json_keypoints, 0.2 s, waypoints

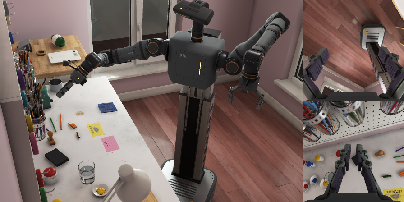R 560 -518 365, 61 -48 -63, -76 -58 -29, 13. L 402 337 454, 0 0 -100, 0 -100 0, 106. Camera 1808 466 1346, -78 -31 -55, -39 92 3
{"right": {"points": [487.2, -460.1, 440.8, 572.8, -508.2, 369.9, 547.7, -527.4, 360.3]}, "left": {"points": [402.1, 336.5, 573.7, 401.8, 273.6, 453.6, 401.8, 399.6, 453.7]}}

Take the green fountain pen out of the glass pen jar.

{"right": {"points": [480.9, -457.3, 497.3, 568.6, -507.8, 430.7, 545.6, -531.0, 426.2]}, "left": {"points": [402.0, 336.6, 573.7, 401.9, 273.6, 453.7, 401.9, 399.6, 453.7]}}
